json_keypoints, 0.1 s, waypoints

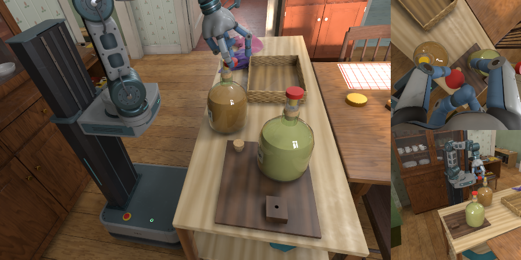R 510 26 352, 31 3 -95, 8 -100 0, 40, tips 0 -29 157, 56 0 157, 0 30 158, 24 0 98. Base. Camera 590 -712 705, -23 71 -66, 97 21 -12
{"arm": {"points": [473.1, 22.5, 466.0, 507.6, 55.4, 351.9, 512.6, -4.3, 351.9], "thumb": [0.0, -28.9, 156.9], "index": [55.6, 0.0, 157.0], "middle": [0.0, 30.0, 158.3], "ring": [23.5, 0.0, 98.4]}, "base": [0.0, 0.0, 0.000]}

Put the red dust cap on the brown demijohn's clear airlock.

{"arm": {"points": [460.6, 47.8, 471.3, 494.8, 74.3, 357.1, 500.0, 29.6, 357.2], "thumb": [0.0, -20.5, 153.7], "index": [55.7, 0.0, 157.8], "middle": [0.0, 15.6, 152.4], "ring": [23.5, 0.0, 99.0]}}
